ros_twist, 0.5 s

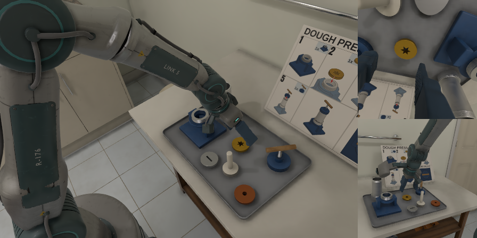R 508 250 79, 31 21 -92, -42 90 7, 72. Camera 354 -275 676, -1 72 -70, 97 -16 -18

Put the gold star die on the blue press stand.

twist: {linear: {x: 0.011, y: 0.002, z: -0.067}, angular: {x: 0.00, y: 0.00, z: 0.00}}
gripper: {position: 0.072}
